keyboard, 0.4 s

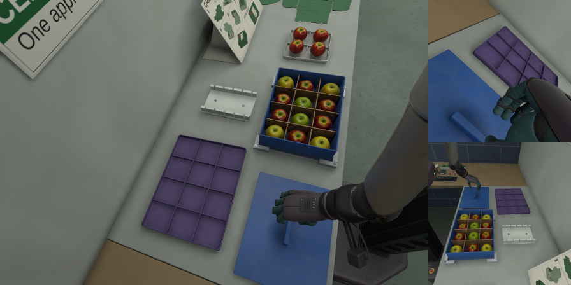R 125 669 124, -1 100 0, -98 -1 18, 30, tips 15 24 124, 21 69 126, 4 70 125, -13 70 122, -28 72 109. Base. Camera 770, -11 87 49, 99 13 0

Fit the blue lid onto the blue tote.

> a1 f25 s5 e3
